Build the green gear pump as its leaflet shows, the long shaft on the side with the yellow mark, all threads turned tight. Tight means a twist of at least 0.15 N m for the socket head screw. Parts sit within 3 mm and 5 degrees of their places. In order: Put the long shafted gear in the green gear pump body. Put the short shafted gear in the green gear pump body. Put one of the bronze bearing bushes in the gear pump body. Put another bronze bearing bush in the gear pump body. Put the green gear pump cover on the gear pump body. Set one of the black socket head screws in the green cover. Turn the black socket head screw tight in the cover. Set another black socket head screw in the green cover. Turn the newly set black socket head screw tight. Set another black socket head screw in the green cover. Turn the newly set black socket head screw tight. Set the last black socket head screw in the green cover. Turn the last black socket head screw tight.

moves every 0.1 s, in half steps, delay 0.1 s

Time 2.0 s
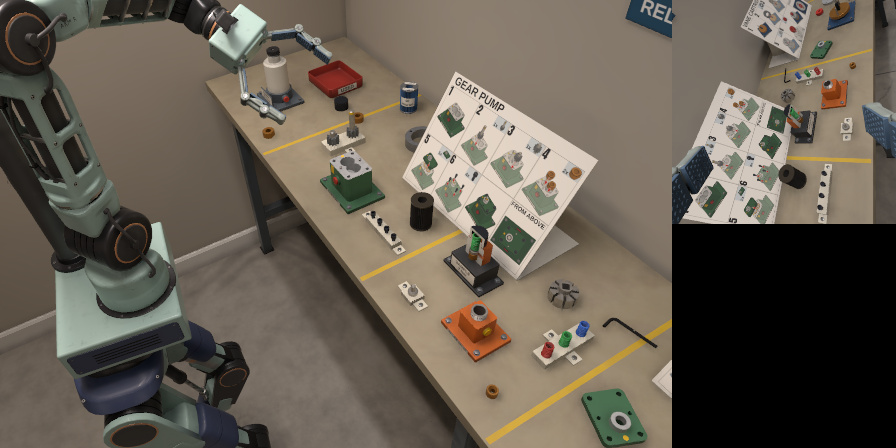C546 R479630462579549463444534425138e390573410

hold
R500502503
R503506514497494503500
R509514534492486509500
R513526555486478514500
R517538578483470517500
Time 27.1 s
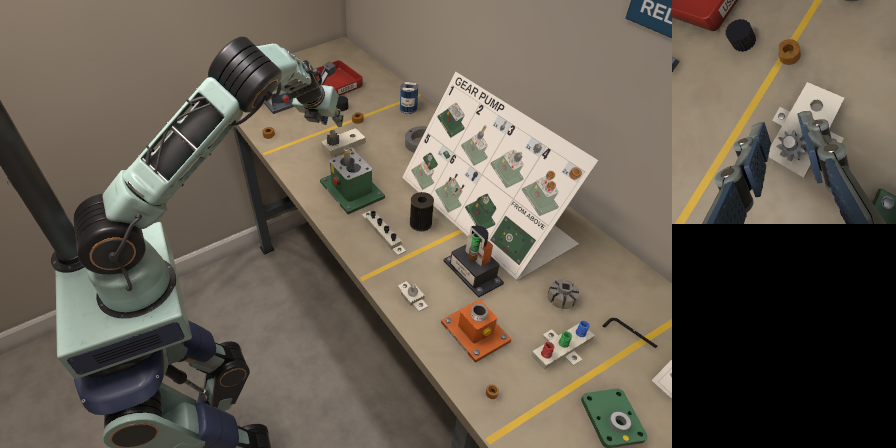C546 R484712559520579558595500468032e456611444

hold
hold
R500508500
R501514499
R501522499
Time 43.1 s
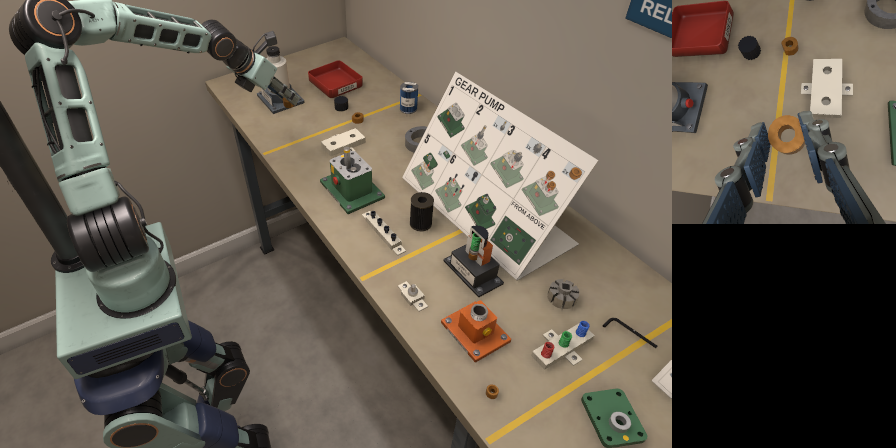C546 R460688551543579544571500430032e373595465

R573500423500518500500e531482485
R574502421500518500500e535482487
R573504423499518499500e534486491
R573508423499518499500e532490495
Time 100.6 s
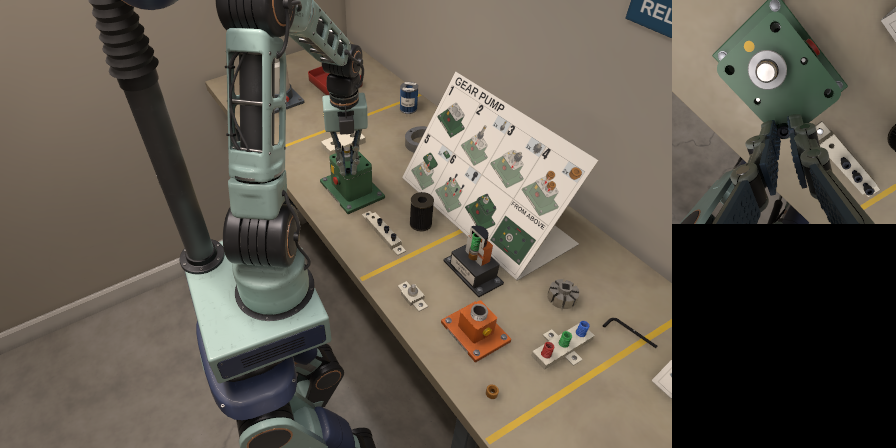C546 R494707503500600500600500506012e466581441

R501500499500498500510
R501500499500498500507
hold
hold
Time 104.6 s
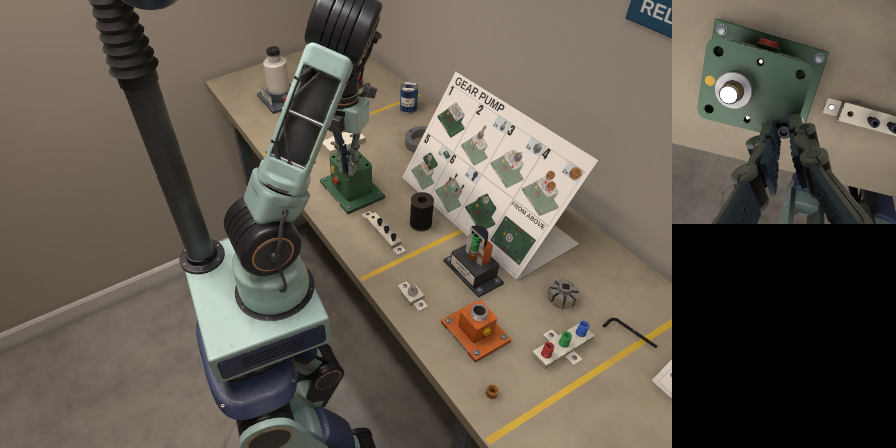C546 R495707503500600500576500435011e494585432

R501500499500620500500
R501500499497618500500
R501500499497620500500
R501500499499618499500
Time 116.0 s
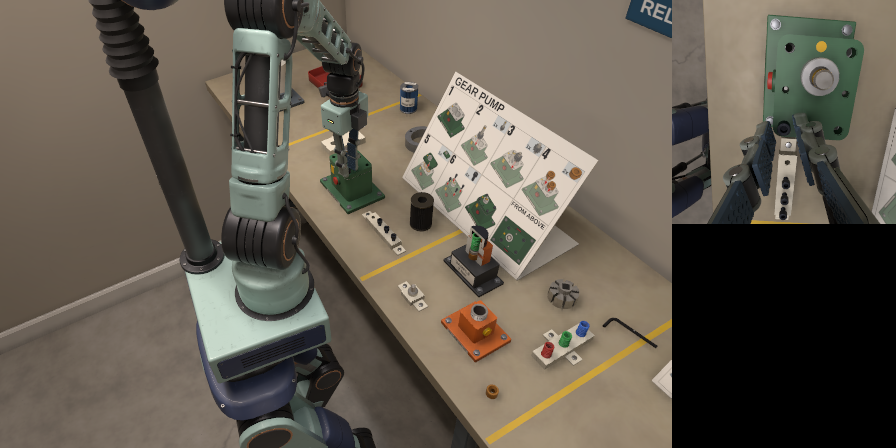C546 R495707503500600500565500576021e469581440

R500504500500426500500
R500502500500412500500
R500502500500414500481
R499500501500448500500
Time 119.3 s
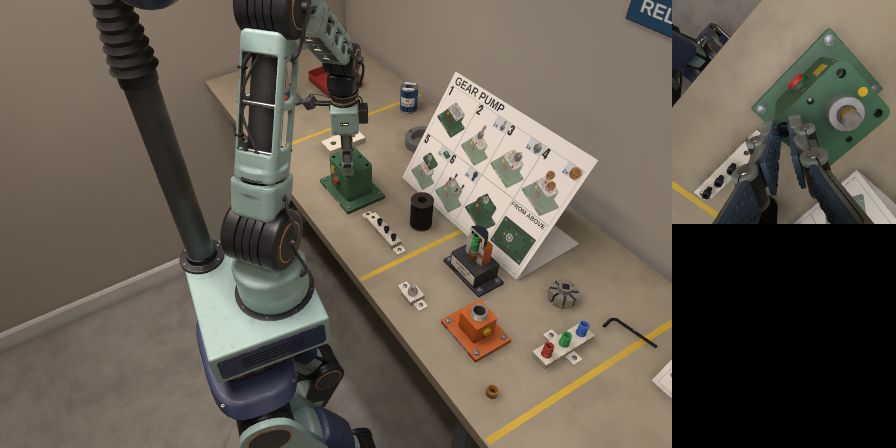C546 R495707503500600500502500600010e472581439

R499500499500540500500
R500502497500576500500
R501502499499590501500
R501502499499588501500
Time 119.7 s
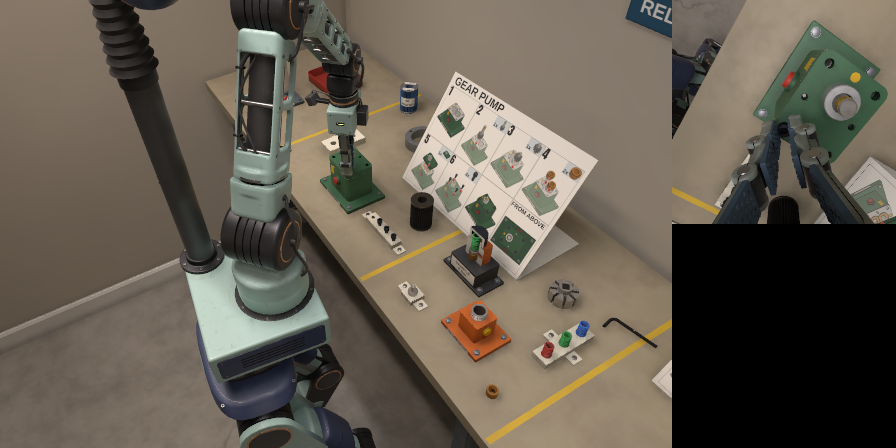C546 R494707503500600501537499593012e470581439

R499502499499556499500
R499502499500522500500
hold
hold
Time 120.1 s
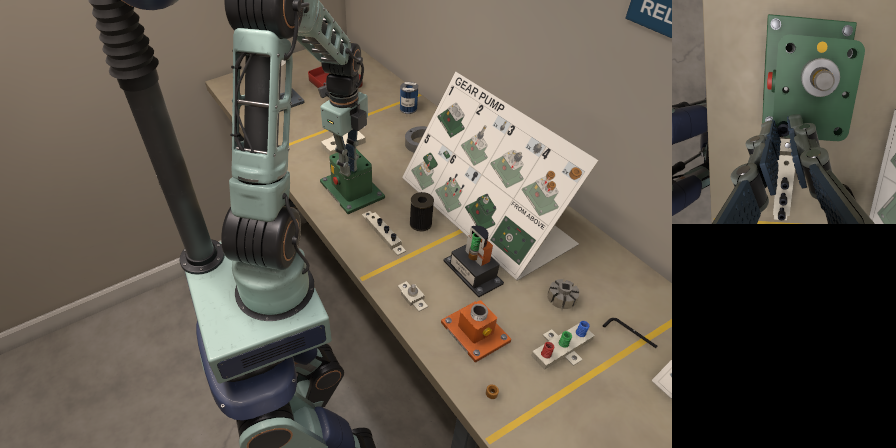C546 R495707503500600500566500575011e469581440

R499500499
R500498500499500499510
R500498500499500499507
hold
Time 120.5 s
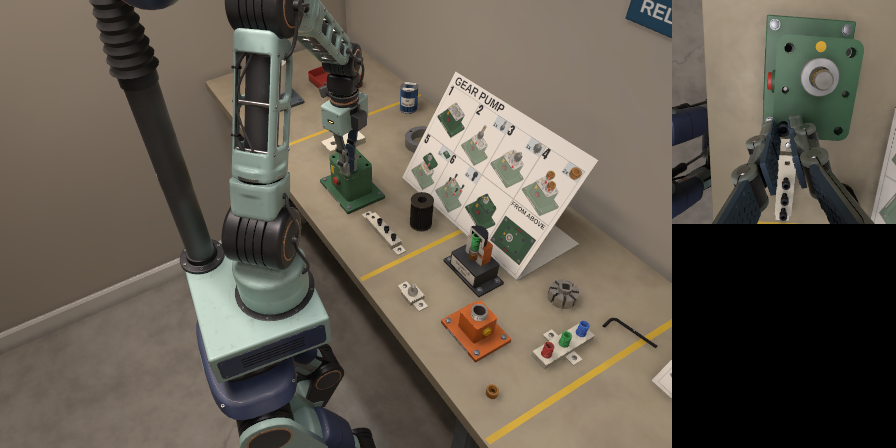C546 R495707503500600500566500575017e469581440

R500498500
R500500500500494500500
R500502500500460500500
R500504500501426501500
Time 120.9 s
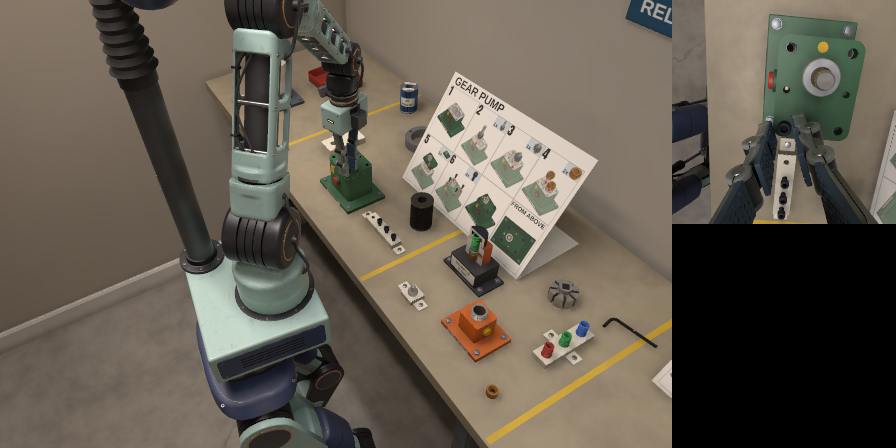C546 R495707502500600500556500583018e470581440

R500502500501412501500
R500500500500416500481
R499500501500446500500
hold
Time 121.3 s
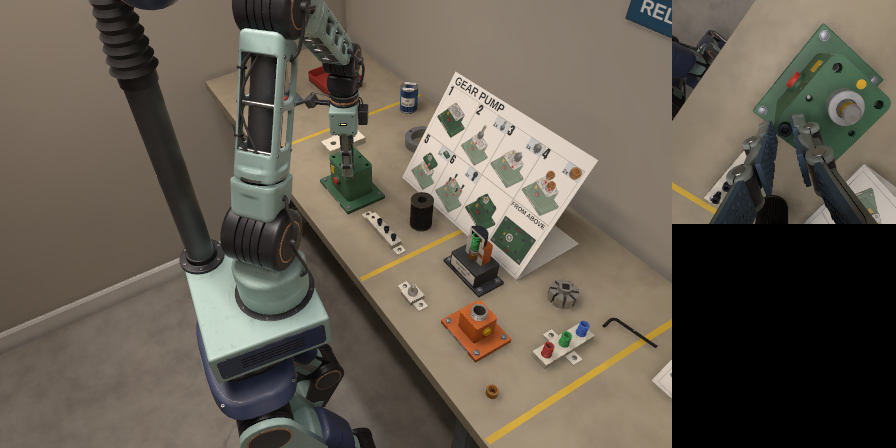C546 R495707503500600500503500600011e472581439

R500502497500498500500
hold
hold
R500502500500508500500
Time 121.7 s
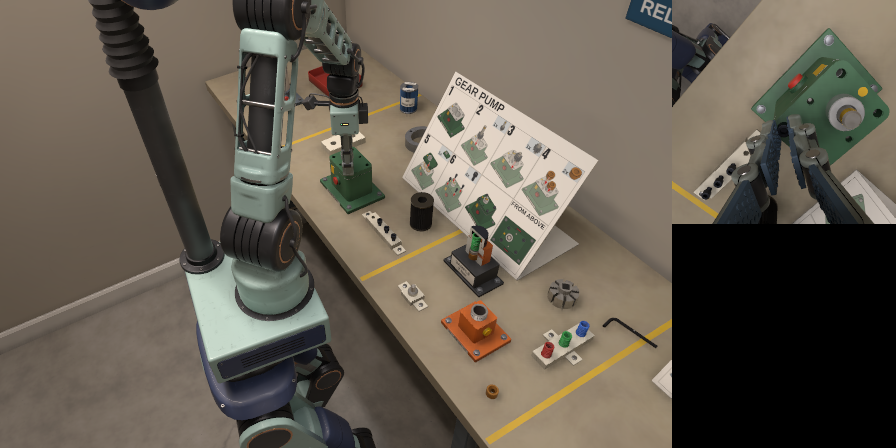C546 R495707503500600501502499600010e472581439

R500502500500540500500
R500502500499574501500
R501502499499592501500
R500502497499590499500
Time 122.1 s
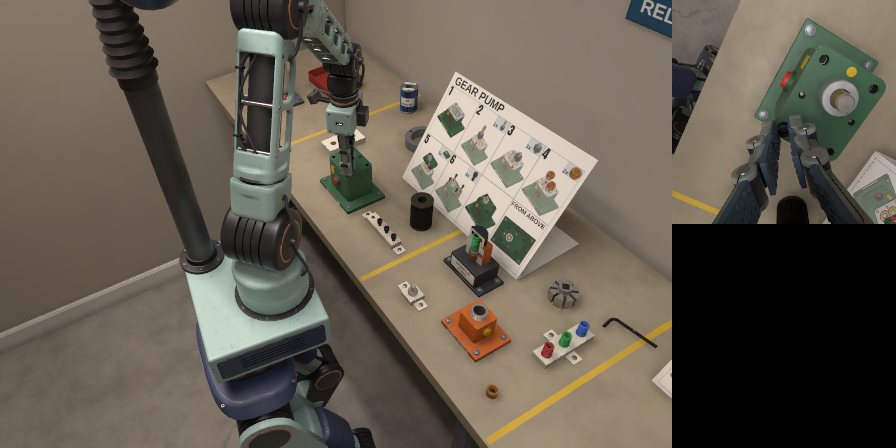C546 R495707503500600500545500589012e471581439

R499502499499558499500
hold
hold
hold
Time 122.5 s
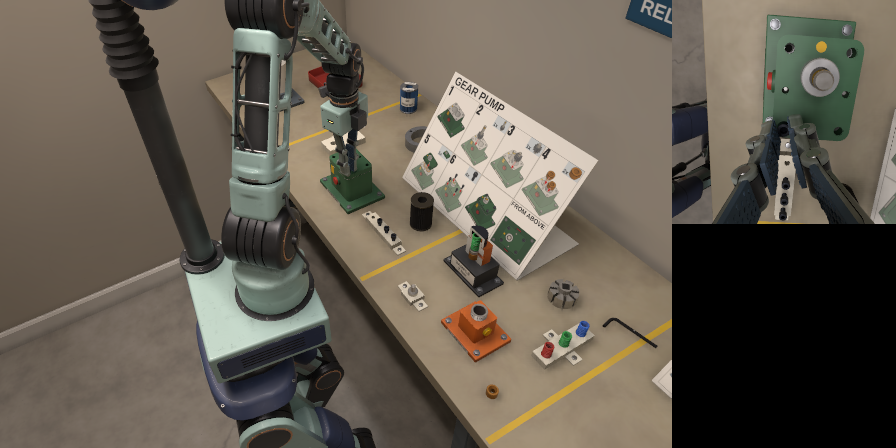C546 R495707503500600500566500575011e469581440

R499502499500500500510
R499502499500500500508
hold
hold
hold
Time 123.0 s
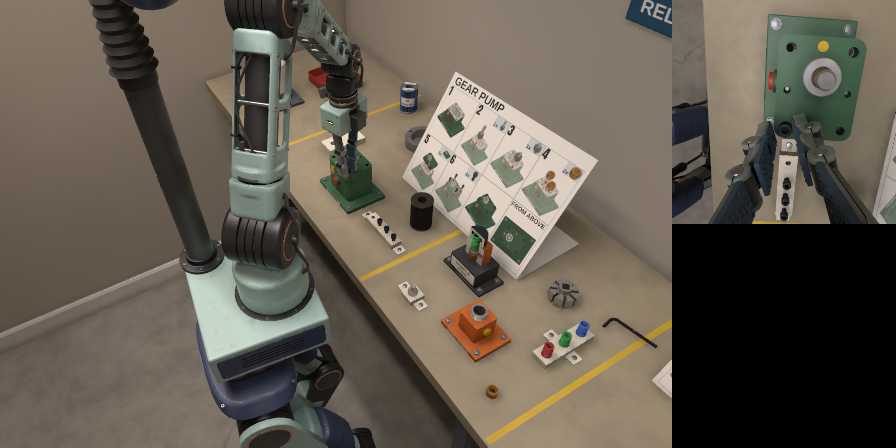C546 R494707502500600500566500575019e469581440

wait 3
R501500501
R501502501
hold
hold
R500488500
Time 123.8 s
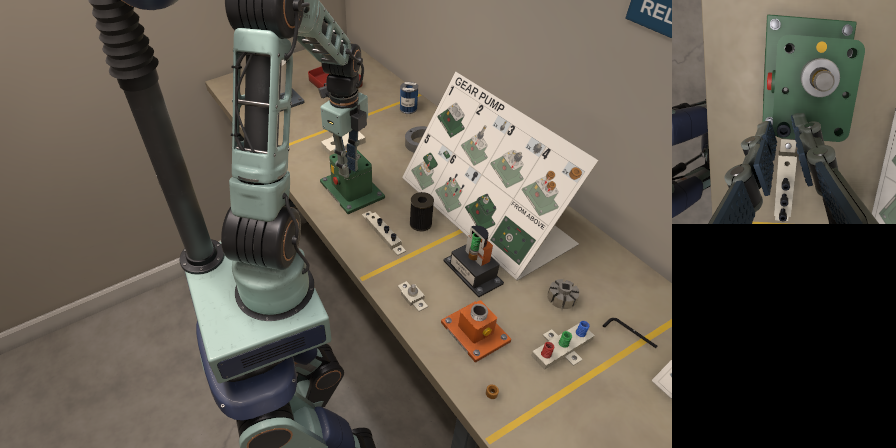C546 R495707503500600500566500575019e469581440

R500474500
R500460500500498500500
R501456499500492500503
R504466493500478500500
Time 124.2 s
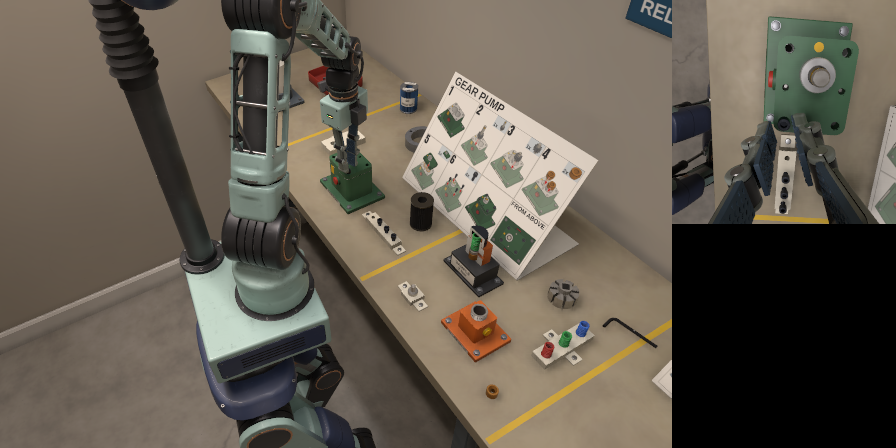C546 R495702503500600500566500575019e468580437

R510480484500462500500
R515490479500450500500
R518492476499444501500
R519494474499442501500
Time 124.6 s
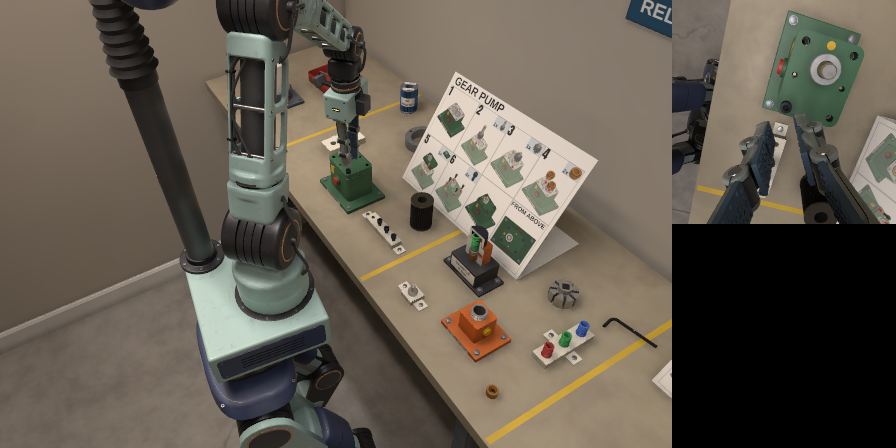C546 R497697500501600500544499590022e468578432

R519498474500442500500
R518500473500442500500
R518500473500444500500
R519500474500444500500
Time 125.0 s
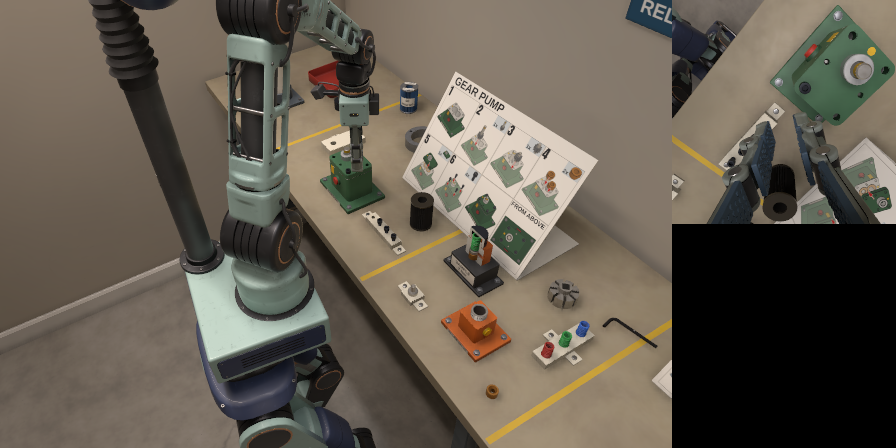C546 R501696494500600500501500600022e469577428

R519500474500444500500
R519504474500442500500
R517508474500442500500
R517514477500442500500
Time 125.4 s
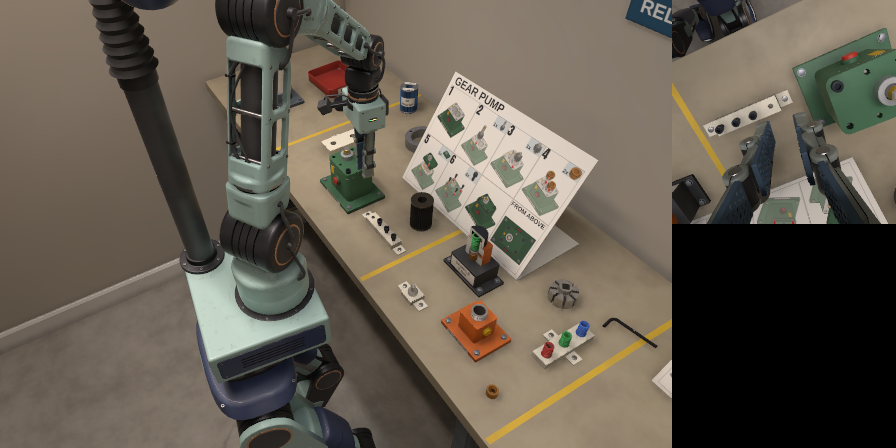C546 R505697487500600500454500589022e470576424

R515518479499442499500
R514520480499444499500
R514522483501444499500
R513528484500442500500
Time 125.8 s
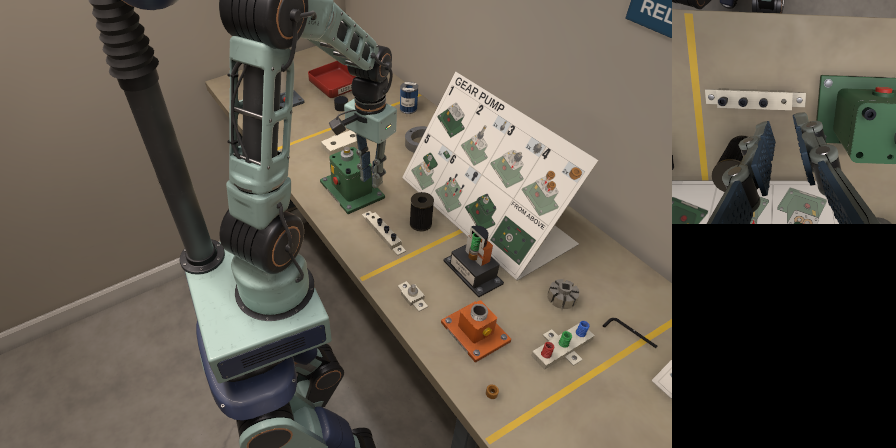C546 R508700483500600500424500565022e471576424

R507530487500442500500
R506530491500442500500
R506530491500444500500
R504532493500442500500
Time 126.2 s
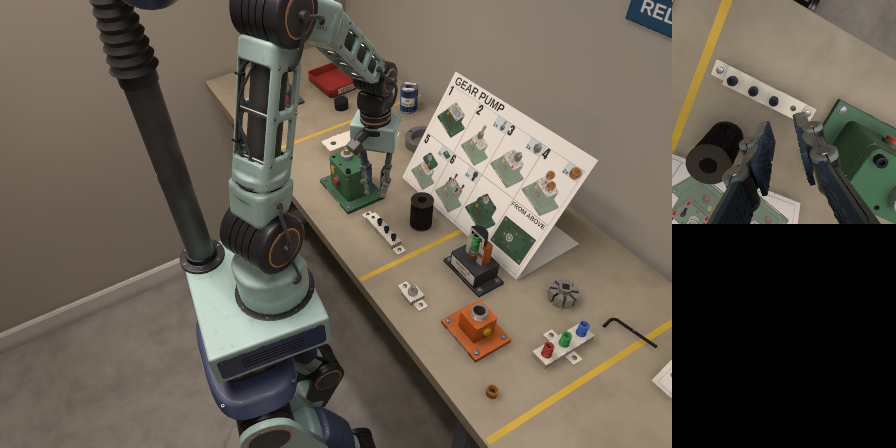C546 R510707480500600500402500521022e476578427

R504532496501442499500e513506515
R503532497501444499500
R500532497500444500500
R501528499500450500500
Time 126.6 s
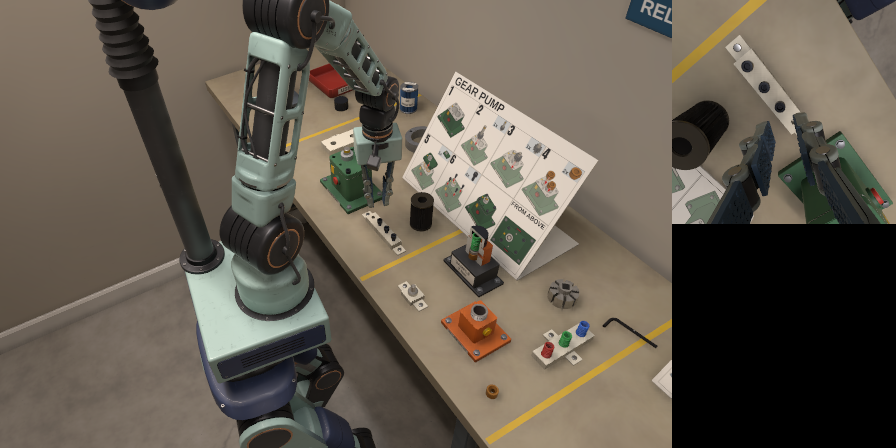C546 R511714479500600500402500482022e479579429

R501524499500458500500
R500522500500472500500
R500520500500488500500
R500512500501496499500
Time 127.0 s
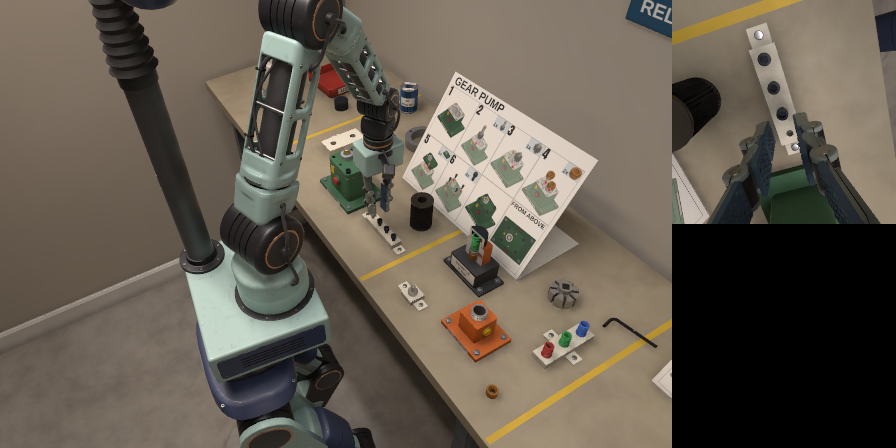C546 R511720479500600500412499452022e484581433

hold
hold
hold
R500510500
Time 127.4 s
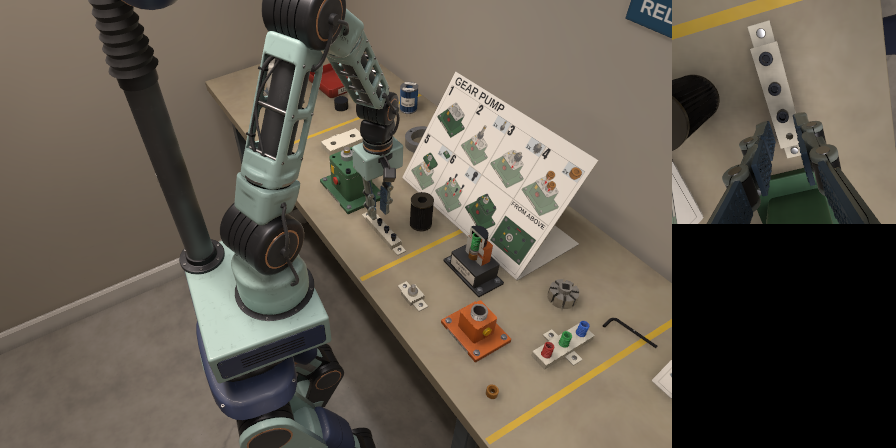C546 R511721479500600500413500451022e484581433

R500522500
R500526500
R500522500
R500514500
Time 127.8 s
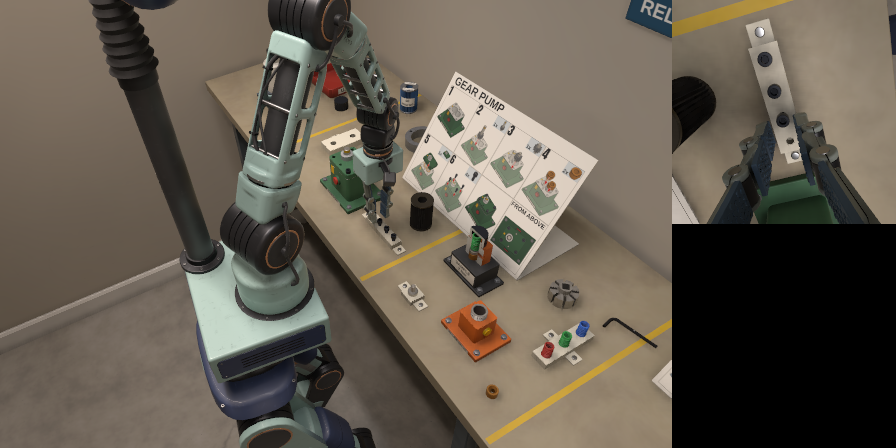C546 R511725479500600500413500451022e486583436

hold
hold
R500500500500500500477
hold
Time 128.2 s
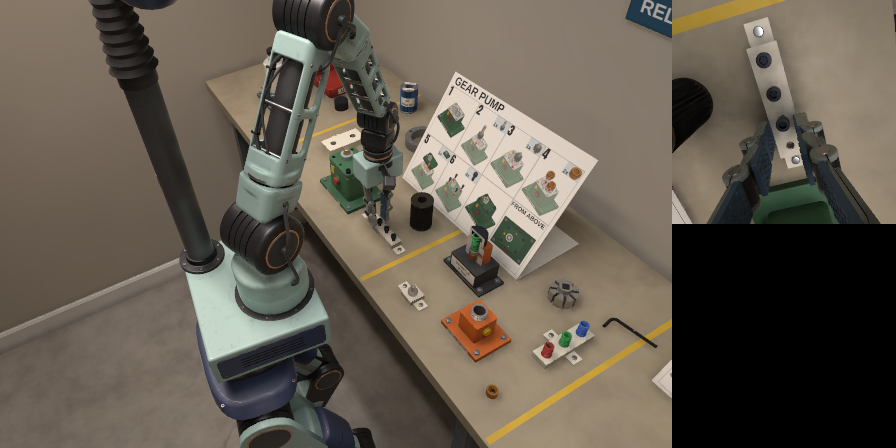C546 R511726479500600500413500451022e487583436

hold
hold
hold
hold
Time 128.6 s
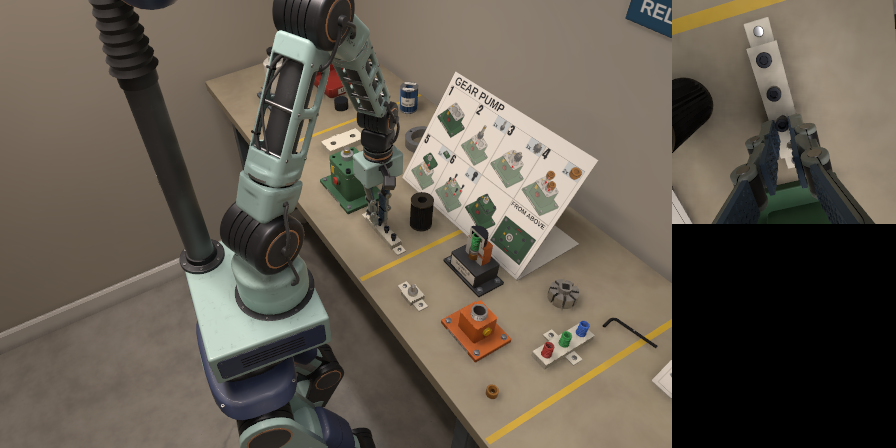C546 R511726479500600500413500451012e487584436

hold
hold
R500490500
R500480500
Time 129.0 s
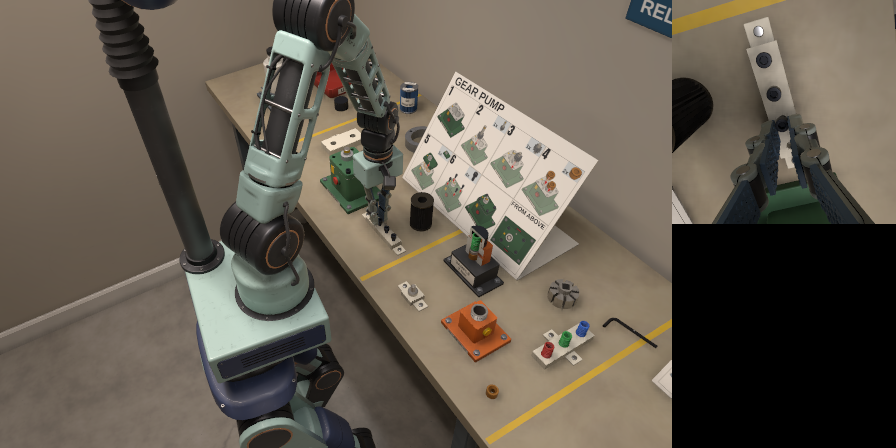C546 R511726479500600500413500451012e486583436

R500474500
R500468500
R499452501
R499434504
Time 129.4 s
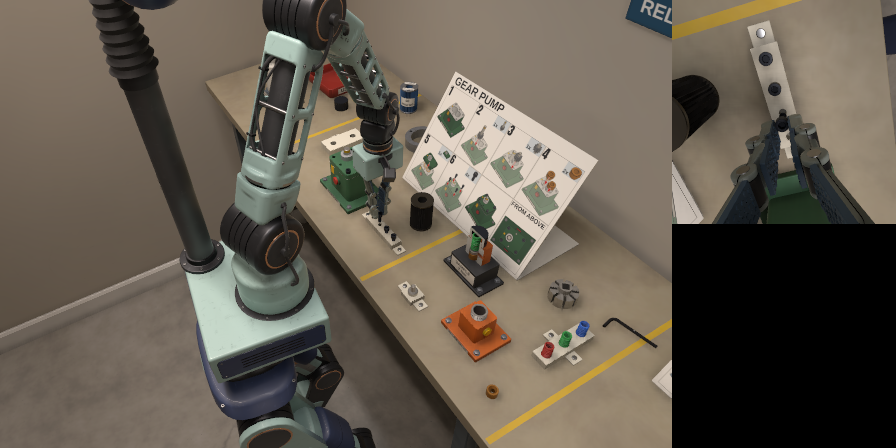C546 R511720479500600500413500451012e484581433

R496416510
R495406520
R489410537
R484420557
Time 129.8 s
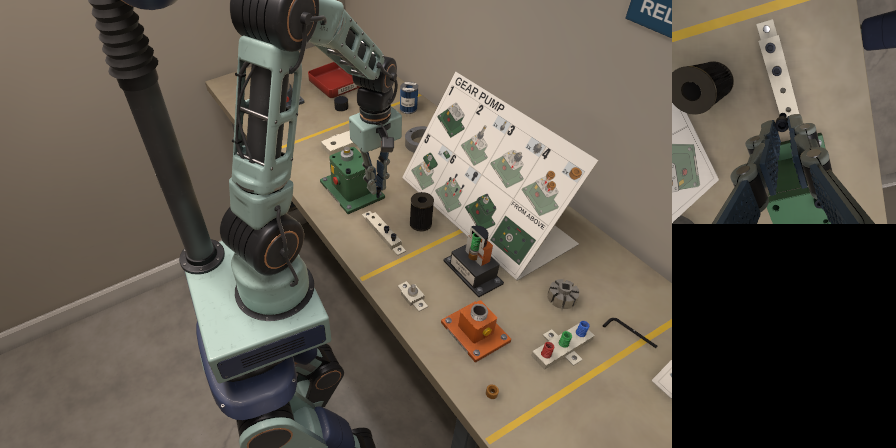C546 R510701482501600501413501451012e475577424

R477440578
R473460591
R470482599
R467496602
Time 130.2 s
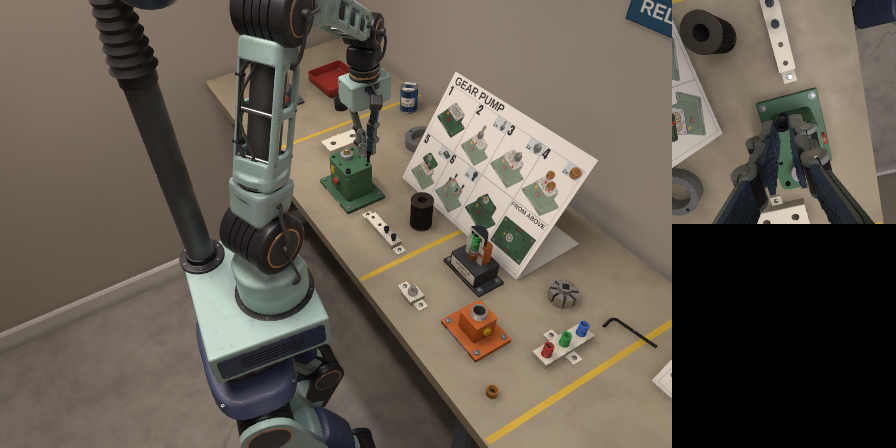C546 R505689499500600500413500451012e474577427

R469506601
R469514598
R474528584
R482540561
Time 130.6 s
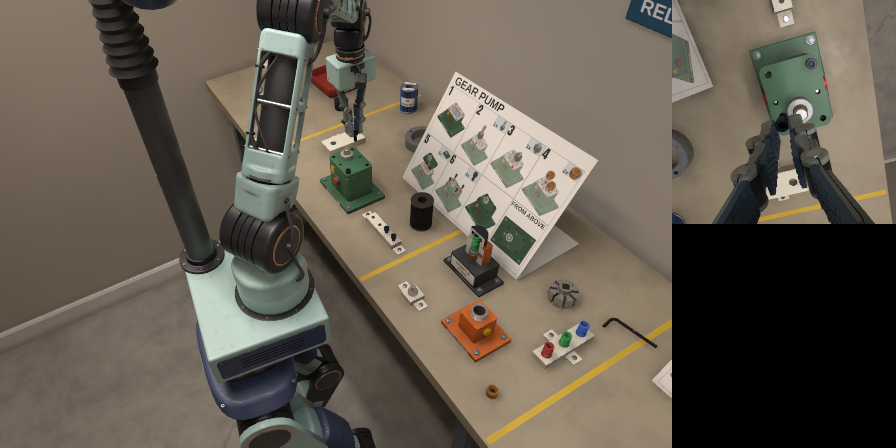C546 R498691521500600499413500451012e479584442

R491538533
R497530509
R500516497
R501504499
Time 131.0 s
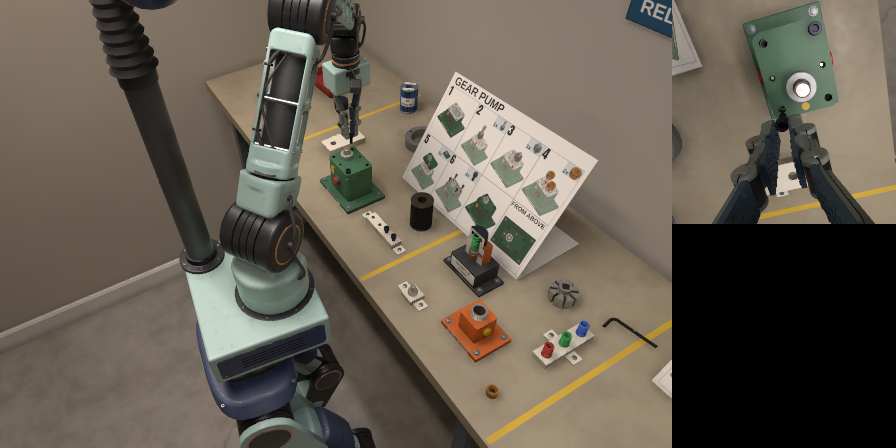C546 R497698527500600500413500451012e482588450

hold
hold
R501508499
R503516500
R501520501
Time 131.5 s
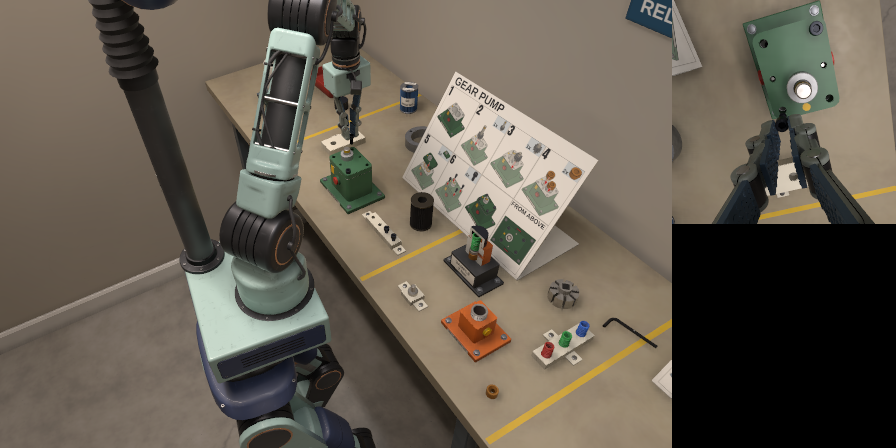C546 R497700527500600500413500451012e482589450

R501520501
R500520500e497506511
R499520499
R499518499
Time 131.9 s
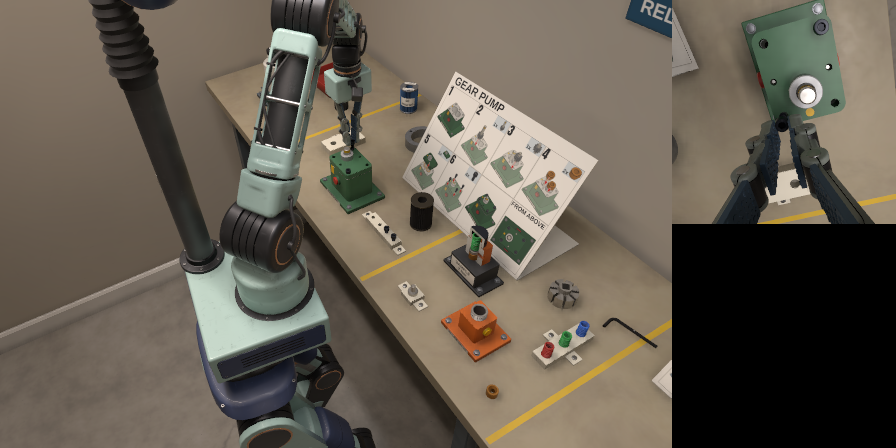C546 R497704527500600500413500451012e482590452

R500516500
R500510500
hold
hold
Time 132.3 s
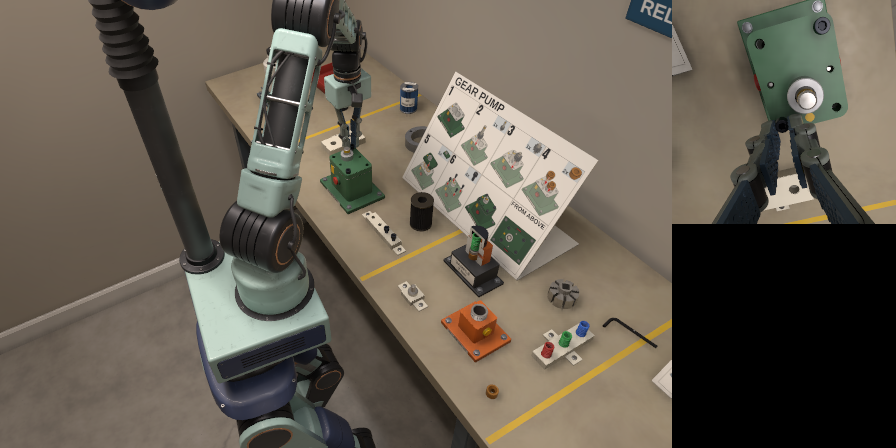C546 R497706527500600500413500451012e482591453

R504502501500550500500
R507502501500600500500
R507502501499618499500
R508502500499616499500
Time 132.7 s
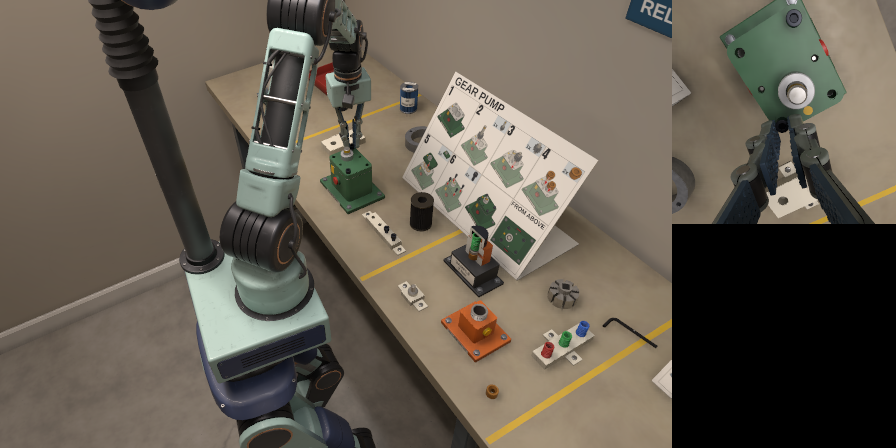C546 R497706527500600500401500486011e480590454

R508502500500618500500
R508502497500618500500
R507502496500618500500
R507502496500610500510
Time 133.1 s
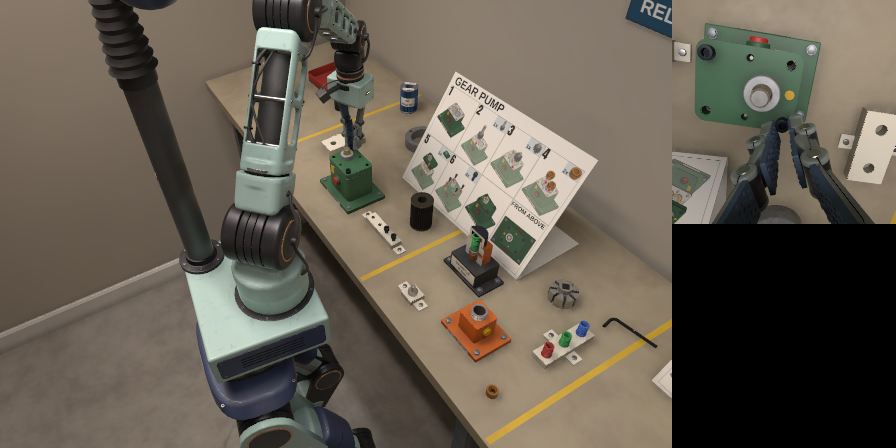C546 R498706527500600500427500568011e475590456

R506502497500570500507
hold
hold
R497500500500492500500
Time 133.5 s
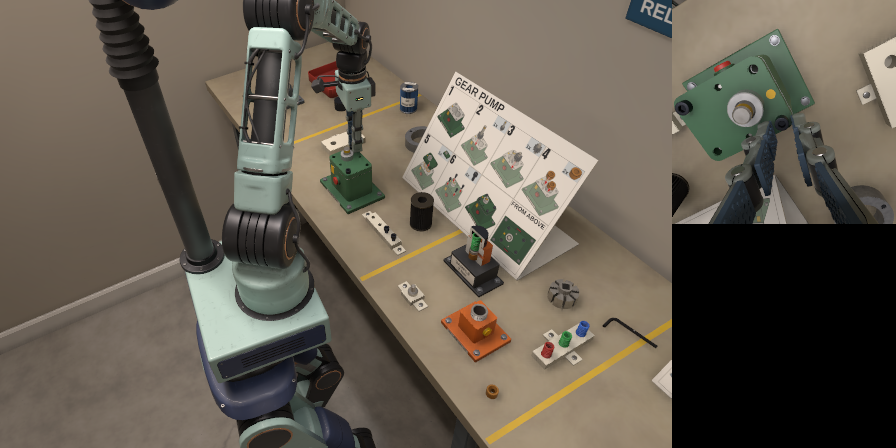C546 R499707526500600500471500596019e472590457

R497500503500450500500
R499500504500406500500
R496500504500386500500
R494498506500382500500
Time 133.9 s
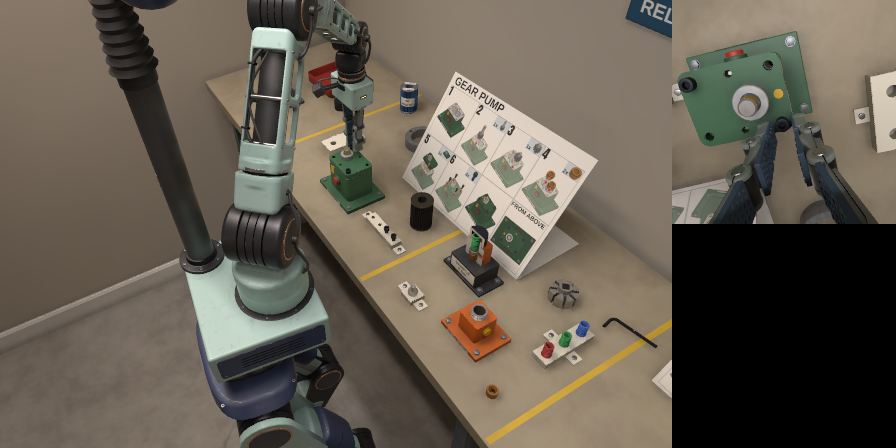C546 R499707526500600500439500579019e474590456

R493498504500382500500
R493500502500382500500e518500493
R493500499501384501500
R493500499501392501481
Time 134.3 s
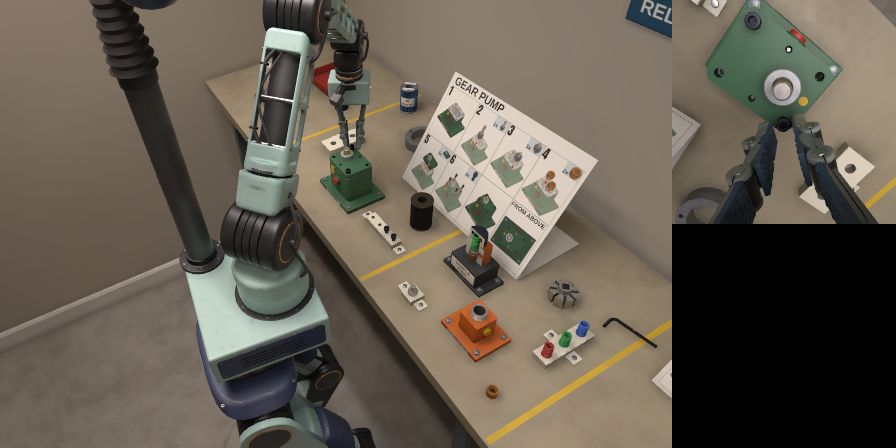C546 R497707527500600500400500491019e481591454

R497500500500432500500
R499500501500476500500
hold
R501500501
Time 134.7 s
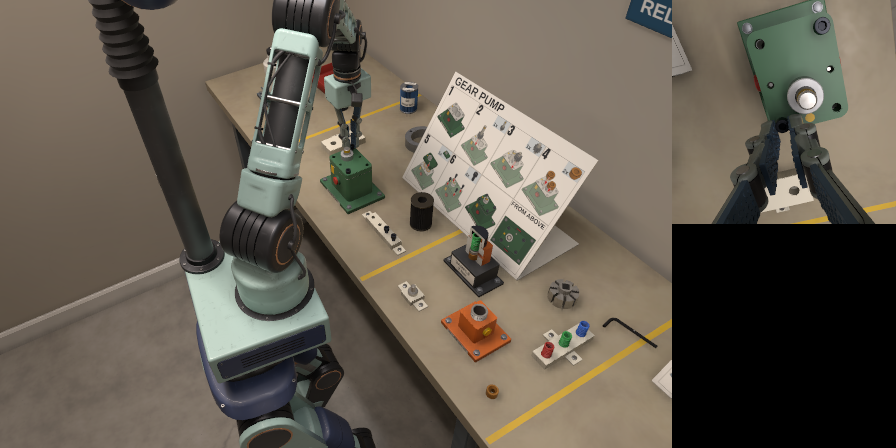C546 R497707527500600500413500451012e483591453

hold
R501500501500508500500
R503500503500550500500
R506500503500596500500
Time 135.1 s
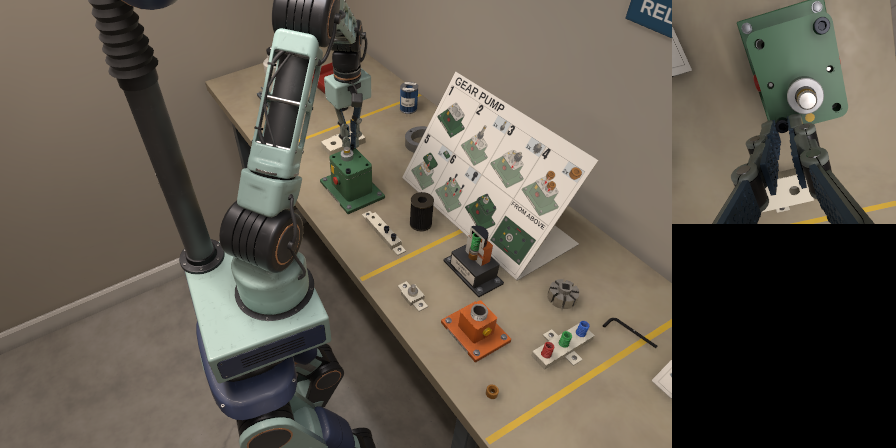C546 R497707527500600500412500453011e483591454

R507500501500616500500
R508500500500618500500
R508500500499618499500
R508500497499618499500
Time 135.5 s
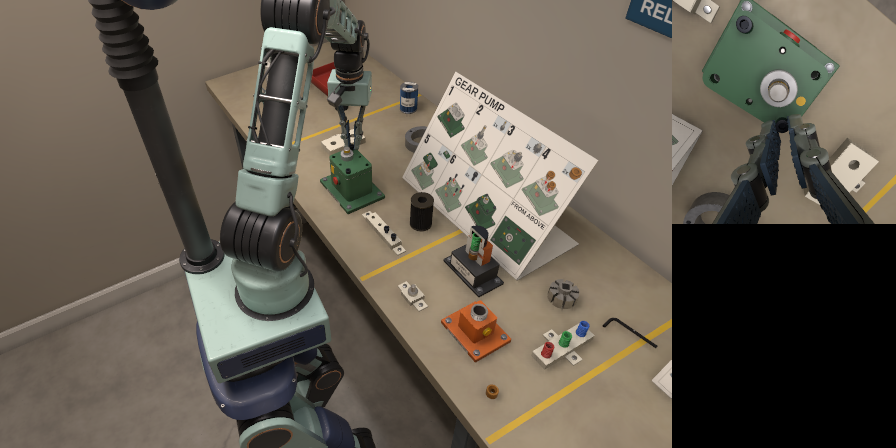C546 R498707527499600500408499540011e476591456

R507500496499620499500
R507500496499608499510
R506500497499568499507
hold
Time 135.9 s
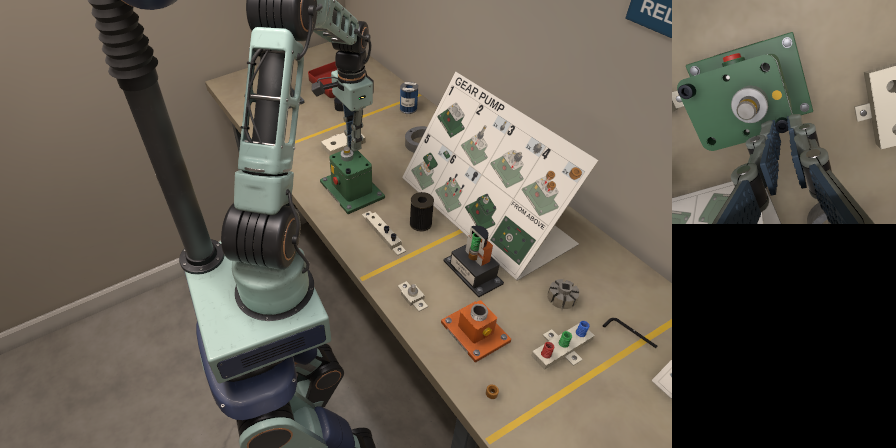C546 R499707526499600500461500592011e473590457

hold
R500500500501492499500
R497500503501450499500
R496500504500406500500
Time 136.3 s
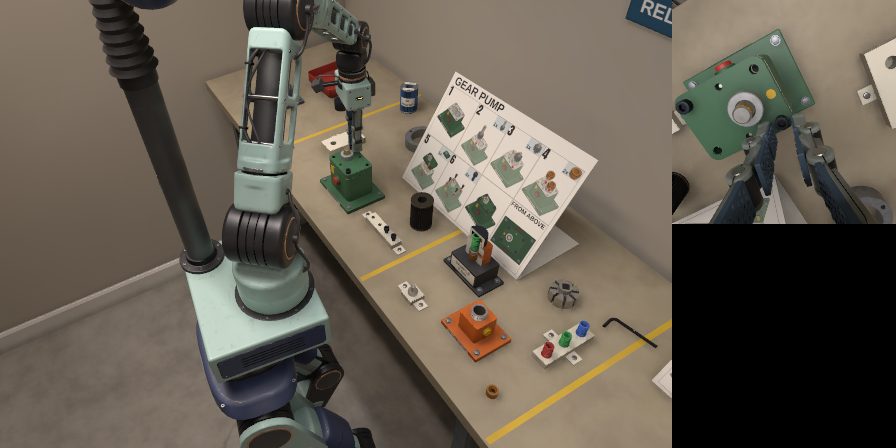C546 R499707526500600500464500593018e473590456

R496500504500386500500
R494500503500382500500e521502495
R493500502500384500500
R492500503500380500500
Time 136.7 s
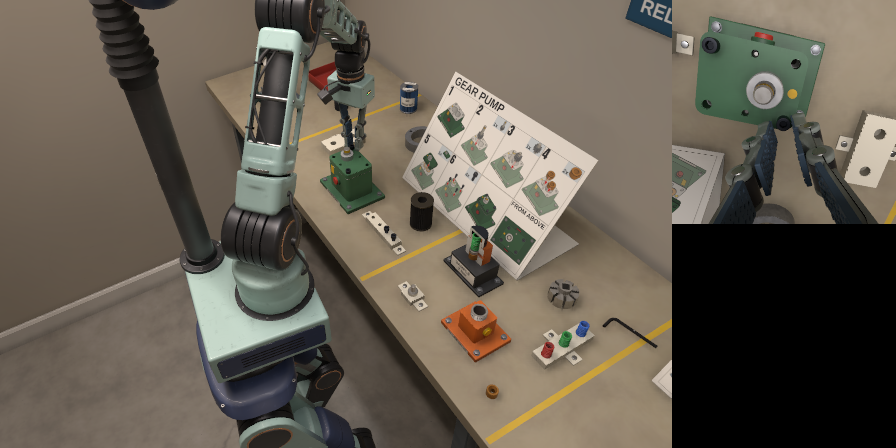C546 R499707527500600500411500545018e477590455

R494500500500380500500
R493500499501392501481
R496500499501434501500
R499500499500476500500
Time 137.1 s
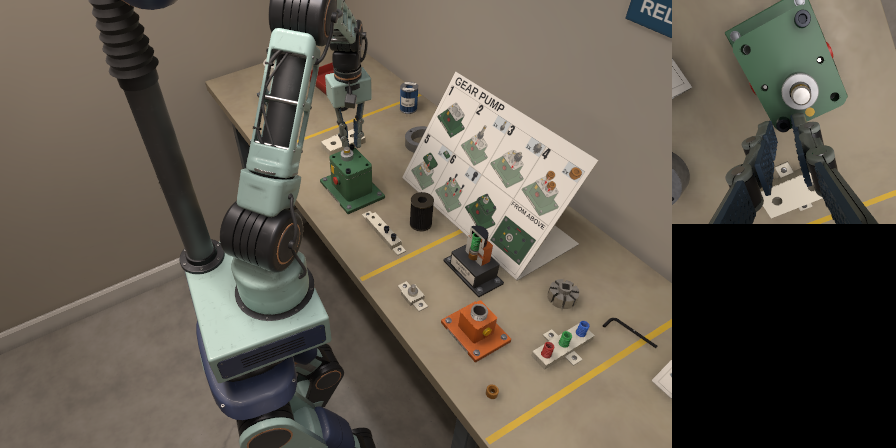C546 R497707527500600500411500455014e483591453

hold
hold
hold
R501500501500510500500
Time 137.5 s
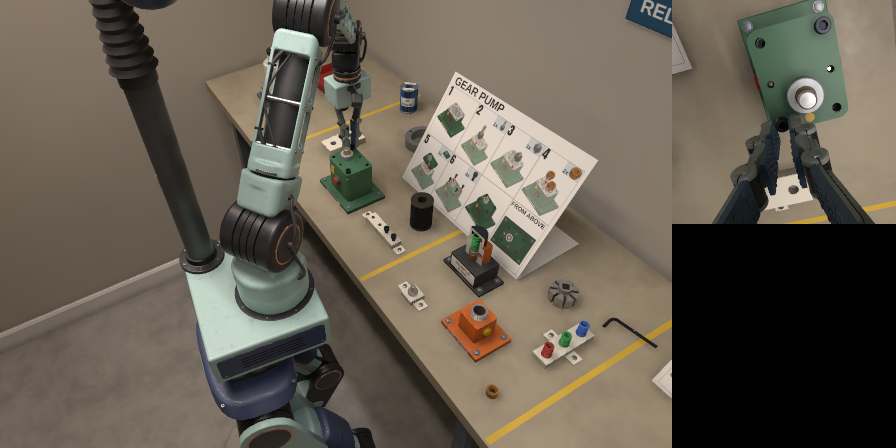C546 R497707527500600500413500451012e483591453

R504500501500550500500
R507500501500594500500
R508500500499616501500
R508500500497618500500
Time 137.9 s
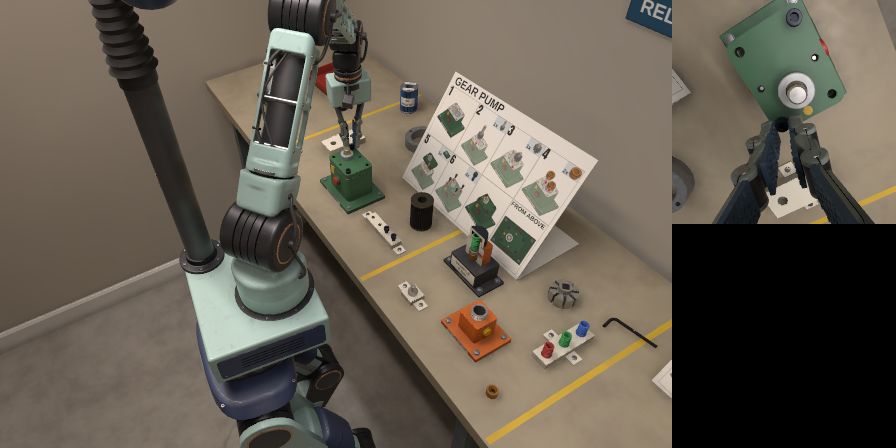C546 R497707527500600500401500486012e480591454

R508500497499616499500
R508500497499616499500
R507500496499618499500
R506500494499608499500
